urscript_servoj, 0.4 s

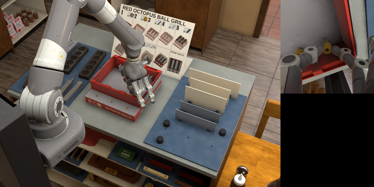R joints -25 47 -25 107 9 44 81, 549 14 925, -11 -11 -99, -22 -97 13, 17, tips 0 -22 175, 30 98 176, 0 18 177, -30 107 171. Torso joints 885. Base. Camera -349 -769 2146, 53 45 -72, 63 -77 -1
servoj([-0.4357, 0.8168, -0.4316, 1.8744, 0.1563, 0.7599, 1.4206])
rq_move(227)
set_thumb([0.000, -0.022, 0.175])
set_index([0.030, 0.098, 0.176])
set_middle([0.000, 0.018, 0.177])
set_ring([-0.030, 0.107, 0.171])
set_torso([0.885])
set_base([0.000, 0.000, 0.0000])

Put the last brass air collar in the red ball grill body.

servoj([-0.5197, 0.9013, -0.4846, 1.8223, 0.1108, 0.7947, 1.5046])
rq_move(252)
set_thumb([0.000, -0.011, 0.171])
set_middle([0.000, 0.001, 0.170])
set_ring([-0.030, 0.108, 0.170])
set_base([0.000, 0.000, 0.0001])
